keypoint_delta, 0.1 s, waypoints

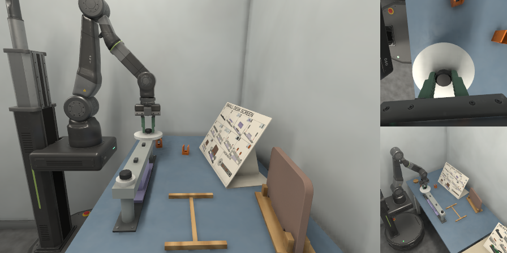R -187 255 887, 0 100 0, 98 0 18, 30. Base. Camera 405, 1 25 97, 100 -3 0

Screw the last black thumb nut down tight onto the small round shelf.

R500500499514500539483500460 B500501500
